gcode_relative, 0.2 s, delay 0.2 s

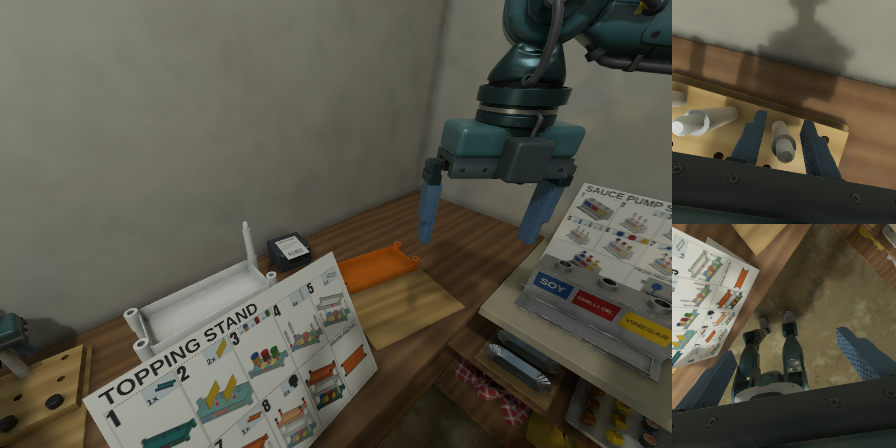R 383 -163 1264, 0 0 -100, 0 -100 0, 110. L 453 690 900, 28 24 -93, 64 -77 -1, 38. Base. Camera 119 1 1431, 86 1 -51, 1 -100 0

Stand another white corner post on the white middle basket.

T2 G91 G1 X0.0 Y0.0 Z0.0 A0.0 B0.0 C0.0 S0.0
